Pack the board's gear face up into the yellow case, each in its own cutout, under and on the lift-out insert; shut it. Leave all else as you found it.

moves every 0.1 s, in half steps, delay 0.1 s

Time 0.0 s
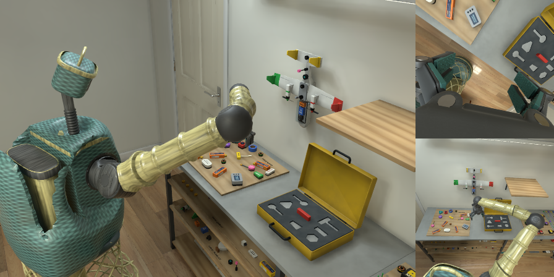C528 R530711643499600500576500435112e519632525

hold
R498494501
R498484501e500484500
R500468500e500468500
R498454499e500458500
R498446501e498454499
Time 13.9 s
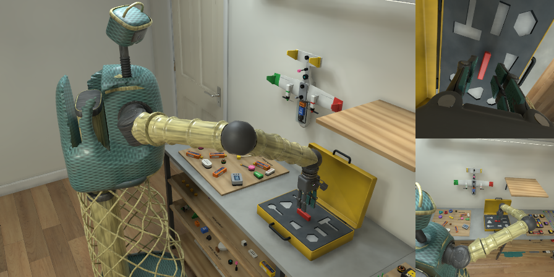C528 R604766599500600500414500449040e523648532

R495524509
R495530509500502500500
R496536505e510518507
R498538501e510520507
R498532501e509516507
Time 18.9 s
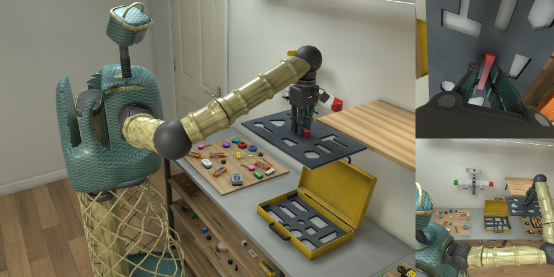C528 R576645545500600500414500450016e473632499

hold
hold
hold
R496496505
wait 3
R509488507
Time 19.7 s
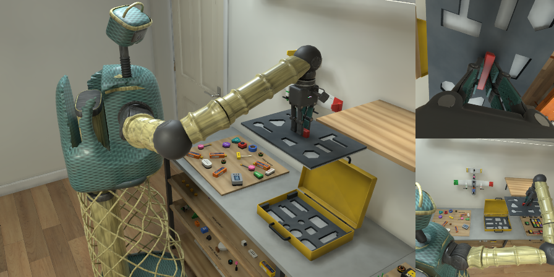C528 R575645545500600500414500450016e473632499

R520480510
R537472517
R553470525
R570474532e552452550
R583484536e563458557
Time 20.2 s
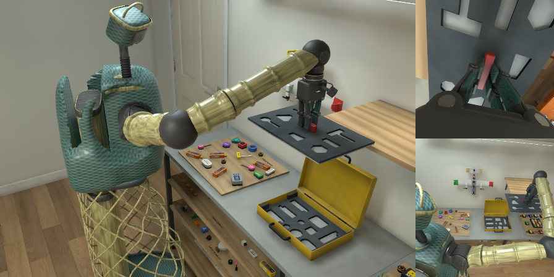C528 R583641547500600500414500450016e479624506

R595492539e569460565
R600496543e573464573
R598498542e576472578
R595498537e575480580
R589500531e570488576
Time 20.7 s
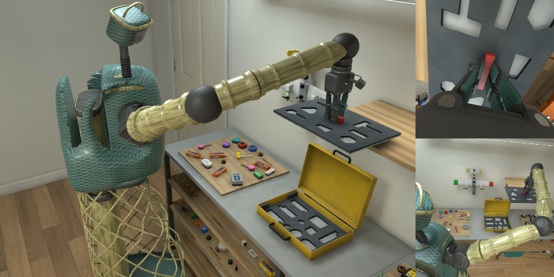C528 R609639557499600500414499450016e498613524

R578502524e563494570
R567506521e555500561
R556508522
R542510520
R531512515
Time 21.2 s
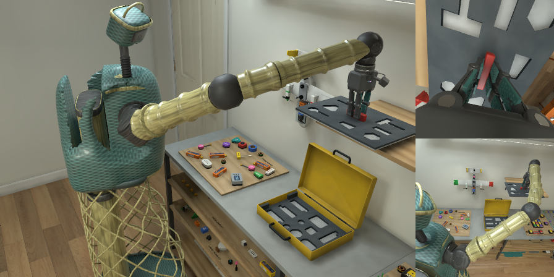C528 R629640564499600500414500450016e515612543

R521516508
R513520504
R506524502
R501522502
R497512503
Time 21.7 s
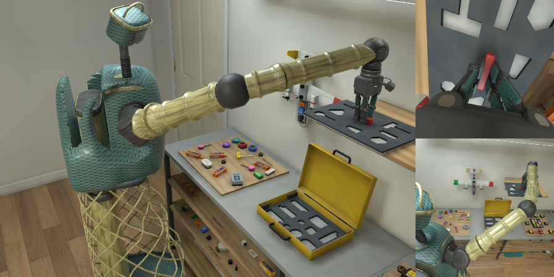C528 R635647567500600500414500450016e519614547

hold
hold
hold
R500504500499500502529
R500498500
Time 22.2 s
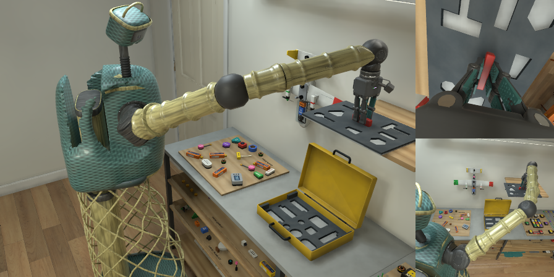C528 R635647567500600500414500450016e519614547

R500476500
R498452501e504492516
R492440506
R490444512
R484456527
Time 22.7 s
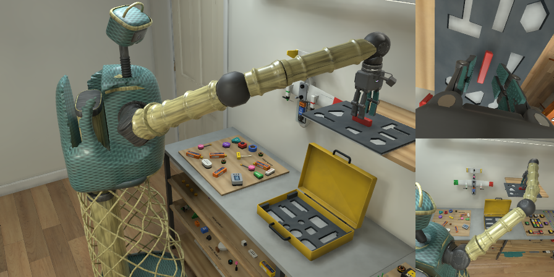C528 R635639567500600500414500450045e520612550

R473470538
R458480553
R447486564e468482472
R438494578e466486467
R434502587e466486472
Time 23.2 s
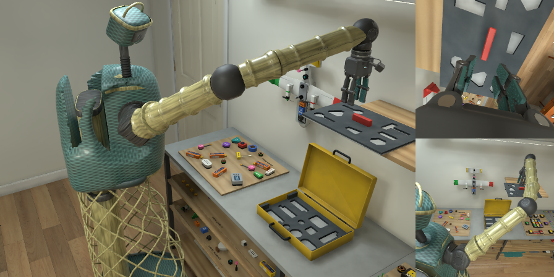C528 R626632578500600499414500450045e514606548

R433504591e469486477
R431504591502500501500e474486482
R429502590e476484489
R429504590e481484495
R431508591502494501500e485488496
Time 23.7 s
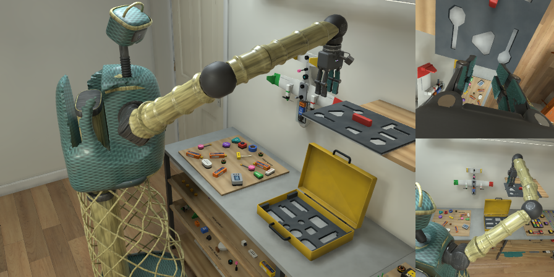C528 R608633601500600499414500450045e506602543

R433512591502488501500e490490499
R433520589501484502500e495492503
R434526587501480502500e499494504
R434536585502478501500e501498504
R437544584502478501500e504500507
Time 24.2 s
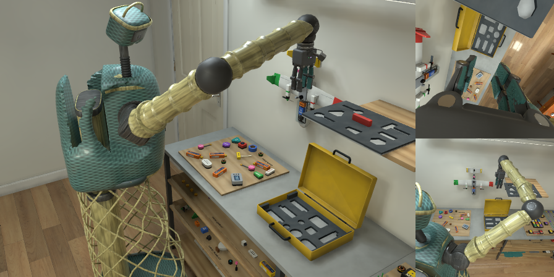C528 R588638626500600499421500439045e504599543

R437550582502478501500e509500511
R440554581501478502500e513502512
R443560577501478502500e517504515
R443566575502478501500e520506518
R446568572502478501500e521506521
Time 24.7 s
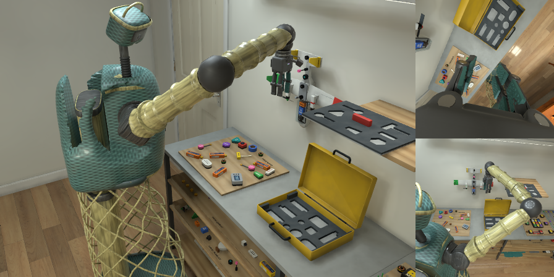C528 R573651645500600499433500425045e506599546

R447570570502478501500e526506526
R449576569501478502500e529510529
R450578565501478502500e531510532
R450580565502478501500e531512536
R451578563502478501500e535512539
